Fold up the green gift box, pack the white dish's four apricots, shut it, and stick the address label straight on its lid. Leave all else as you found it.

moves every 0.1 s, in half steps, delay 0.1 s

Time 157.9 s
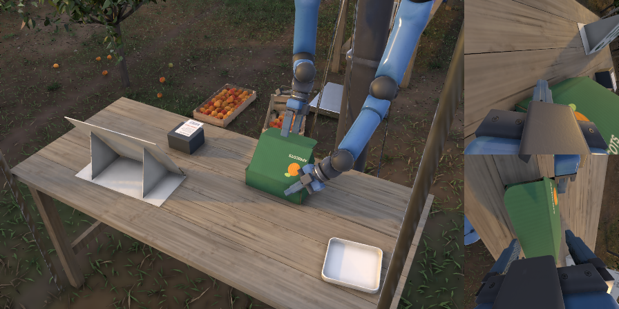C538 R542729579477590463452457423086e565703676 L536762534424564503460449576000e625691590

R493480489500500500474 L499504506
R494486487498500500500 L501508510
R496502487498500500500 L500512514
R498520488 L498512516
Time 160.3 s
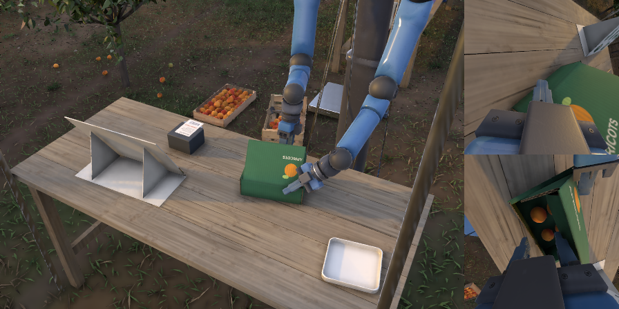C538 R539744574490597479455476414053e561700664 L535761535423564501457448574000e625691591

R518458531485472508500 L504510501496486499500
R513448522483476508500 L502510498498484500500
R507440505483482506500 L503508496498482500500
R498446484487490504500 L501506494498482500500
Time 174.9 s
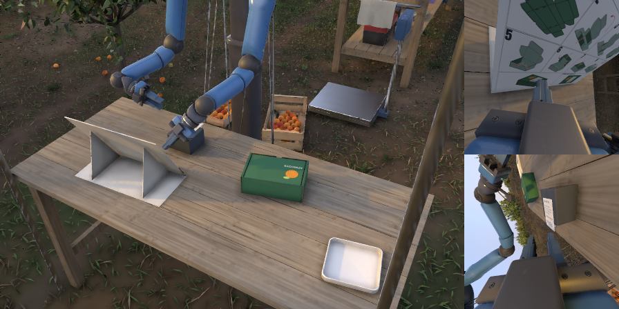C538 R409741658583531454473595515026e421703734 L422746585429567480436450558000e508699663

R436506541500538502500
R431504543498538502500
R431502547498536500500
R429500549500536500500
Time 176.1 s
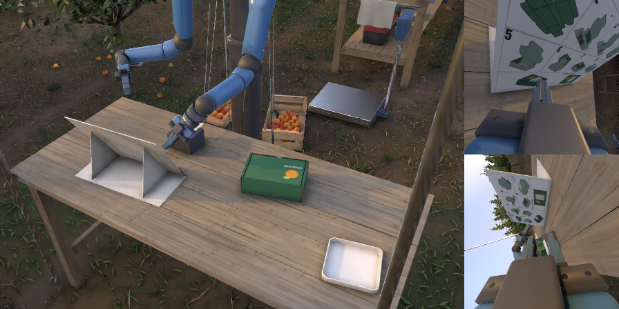C538 R361741694514530406495595530026e431704744 L422746585429567480436450558000e508699663

R437494564500538500500
R439496564500538500500
R441496562502536500500
R452496552502530500500
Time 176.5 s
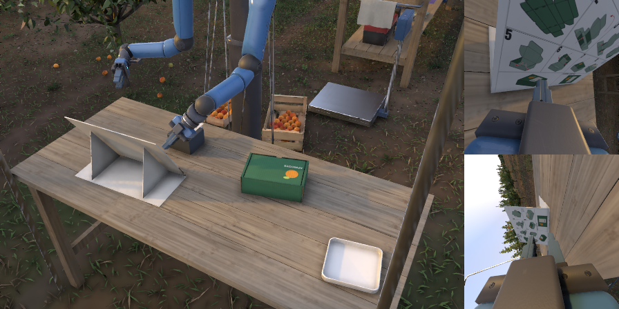C538 R349740707490530405503595530026e431704745 L422746585429567480436450558000e508699663

R466496538500522500500
R481498518500512500500
R493500505
R500500500
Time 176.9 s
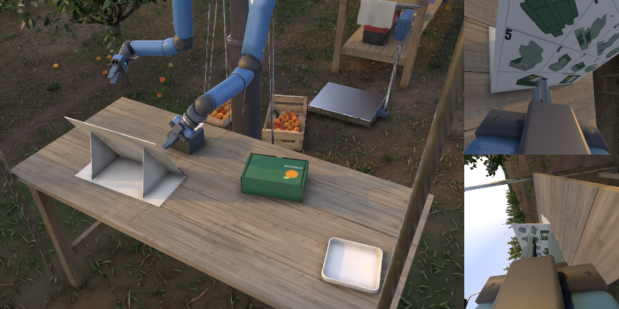C538 R341739715474531408508595530026e431704745 L422746585429567480436450558000e508699663

hold
hold
B500503500
B499508500
B498515500
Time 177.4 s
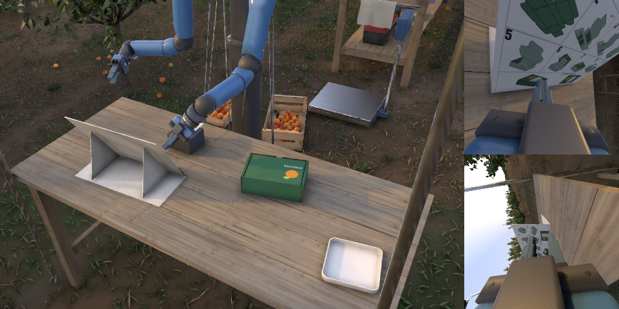C538 R342739715474531408508595530026e431704745 L422746585429567480436450558000e509699663

B497522500
B496528500
B496533501
B495538501
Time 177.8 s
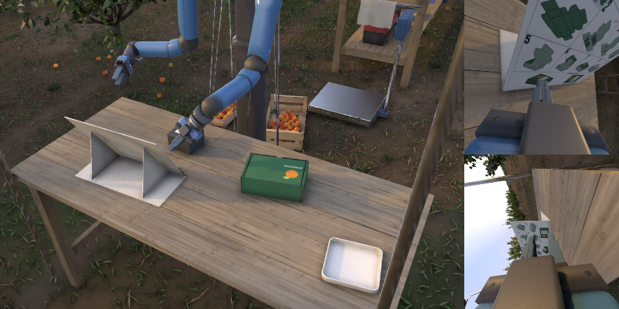C538 R350740712474531408508595530026e439704741 L430746582429567480436450558000e517699660

B495543500
B494546500
B494549501
B493553501
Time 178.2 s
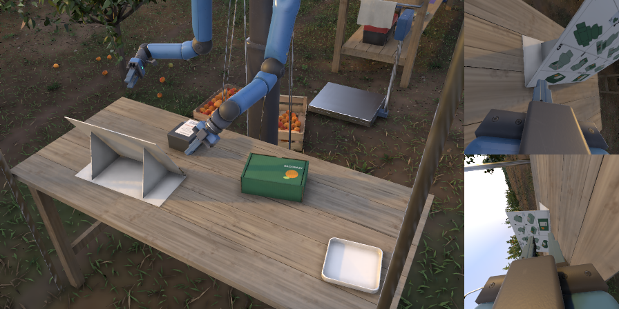C538 R367740704475531408508595530026e456704733 L447746574429567480436450558000e534699652

B493556500
B493557500
B493557501
B493558501
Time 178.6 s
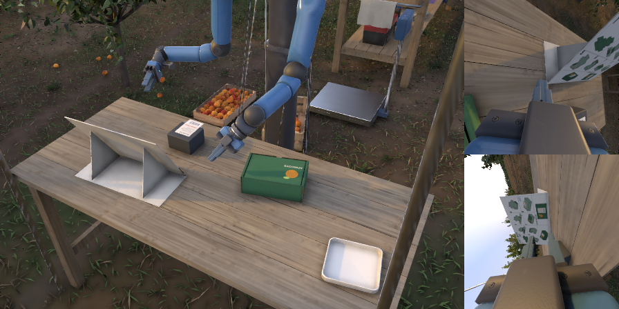C538 R390739693475531408508595530026e479704723 L471746564429567480436450558000e557699642

B493558500
B493557500
B493555501
B493552501
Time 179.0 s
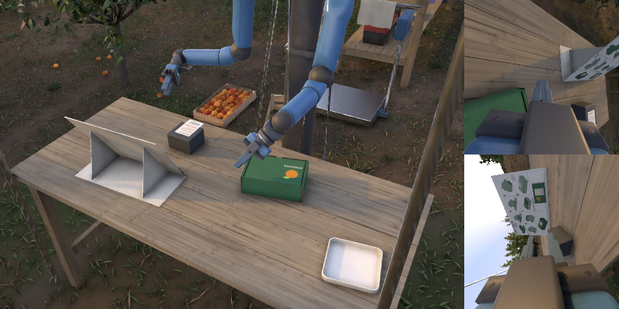C538 R414739682475531408508595530026e503704712 L494746553429567480436450558000e580699631

B493549500
B494546500
B495541501
B496537501
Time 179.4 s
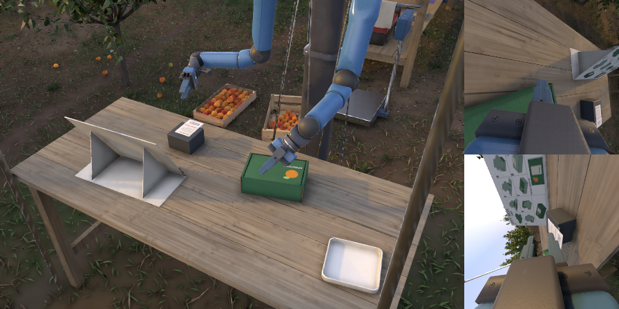C538 R437739672475531408508595530026e527704701 L518746543429567479436450558000e605699620

B496532500
B496526500
B497520500
B498514500
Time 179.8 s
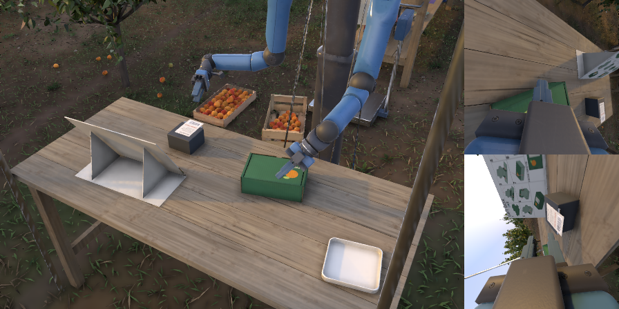C538 R448739667475531408508595530026e537704697 L529746537429567479436450558000e615699616

B499508500
hold
hold
R497514495496500501500
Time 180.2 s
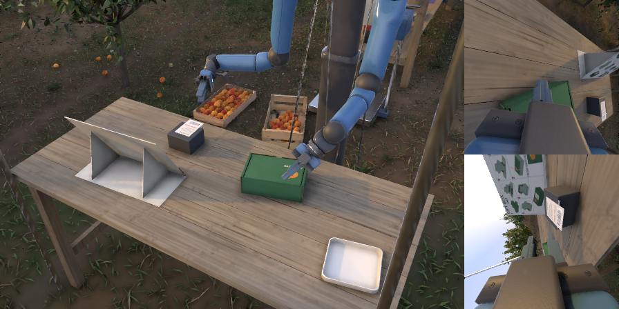C538 R452739665475531408508595530026e540704696 L533746536429567479436450558000e618699615

R497528490492500503500
R499546482485502504500
R498562473479502505500
R496566469479502505500
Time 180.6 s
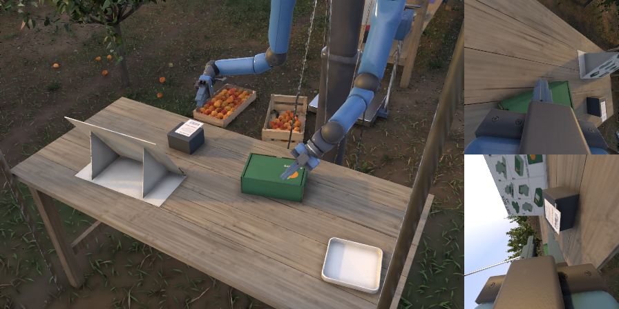C538 R451745663474524406506597523026e538704696 L532746536429567479436450558000e618699615

R492562469481500505500
R491546466485500504500
R491526462
R493514465498500500500
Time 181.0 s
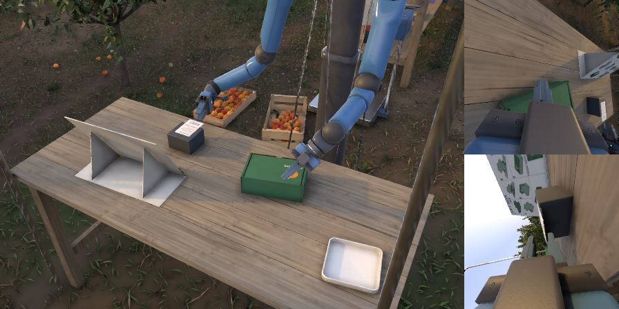C538 R449758656473508404502600508026e526703699 L533746536429567479436450558000e618699615

R494506469498500500500
R495500479
hold
hold
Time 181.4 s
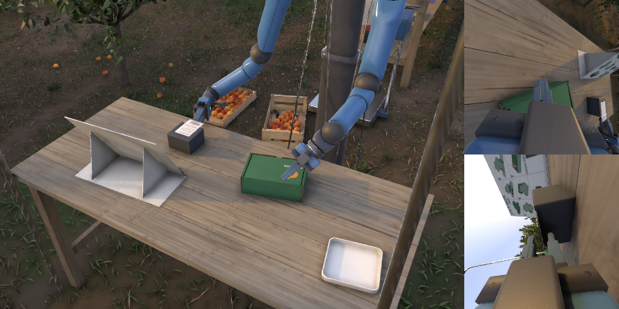C538 R447760649473507404502600507026e522702698 L533746536429567479436450558000e618699615

R502500502500500500474
hold
R500500500
hold
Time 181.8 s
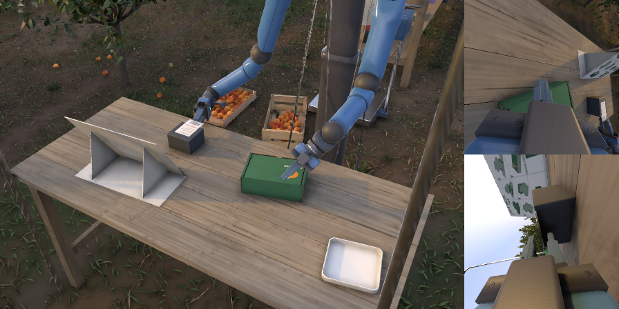C538 R447760649473507404502600507018e522702698 L533746536429567479436450558000e618699615

hold
hold
hold
hold
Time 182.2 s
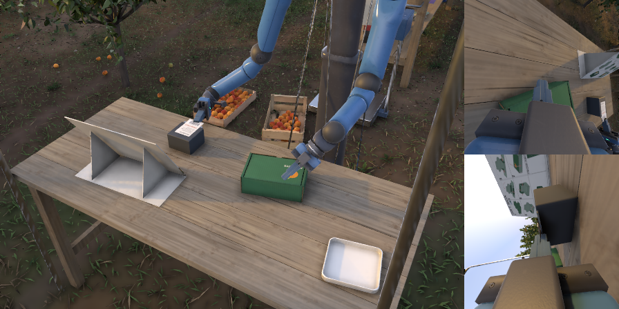C538 R447759649473506404502600506000e521702698 L533746536429567479436450558000e618699615

hold
R500488498 L497498504497508495500
R500470498 L495498509493516489500
R500444498 L492496513490520486500
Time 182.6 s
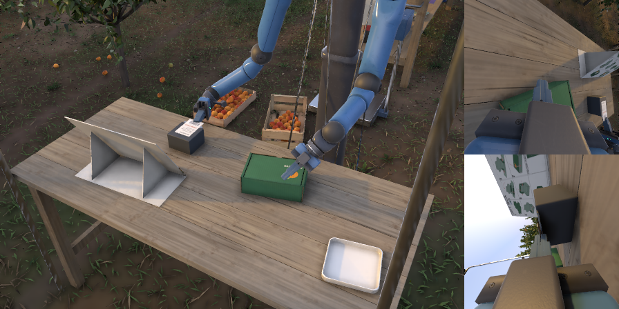C538 R447759649473506404502600506000e523702698 L533746537429568480436451560000e618699615

R506426497 L494496515488524484500
R530426476496496501500 L496496516488524482500
R555436453492492501500 L494496515488524482500
R570452435492488501500 L492496515488526482500
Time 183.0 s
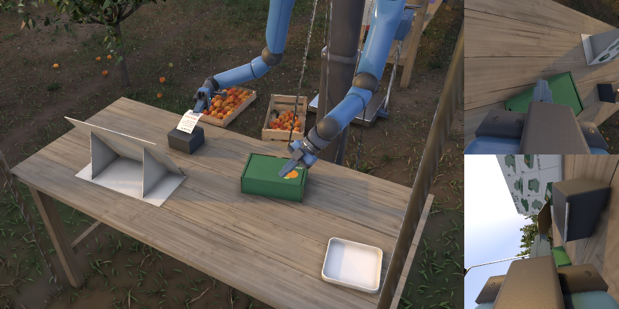C538 R452743645475506403502600505000e540704695 L531745540436576486444466575000e615698613

R575464426492488503500 L492496515488526482500
R578476422492488503500 L494496515488524482500
R578484422492488501500 L494494515488524482500
R576494422492488501500 L494494513488524482500
